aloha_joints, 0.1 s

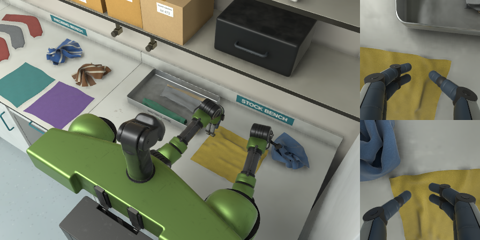R joints -11 29 77 -9 -67 -166, 702 -114 63, 1 0 -100, -100 3 -1, 32, tips 0 -25 145, 12 24 147, -12 24 147. L joints -9 29 77 -7 -66 -169, 703 131 63, 0 0 -100, 100 1 0, 32, tips 0 25 145, 12 -24 146, -12 -24 147. Torso joints 696. Base. Camera -278 -325 1437, 53 36 -77, 55 -84 -1
[-0.166, 0.511, 1.341, -0.129, -1.159, -2.953, 0.25, 0.000, 0.025, 0.145, 0.012, -0.024, 0.146, -0.012, -0.024, 0.147, -0.197, 0.513, 1.337, -0.162, -1.161, -2.899, 0.25, 0.000, -0.025, 0.145, 0.012, 0.024, 0.147, -0.012, 0.024, 0.147, 0.696, 0.000, 0.000, 0.000]

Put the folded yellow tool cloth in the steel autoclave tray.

[-0.166, 0.497, 1.358, -0.128, -1.163, -2.953, 0.25, 0.000, 0.025, 0.146, 0.012, -0.024, 0.147, -0.012, -0.024, 0.147, -0.197, 0.502, 1.350, -0.168, -1.165, -2.890, 0.26, 0.000, -0.025, 0.145, 0.012, 0.024, 0.147, -0.012, 0.024, 0.147, 0.696, 0.000, 0.000, 0.000]
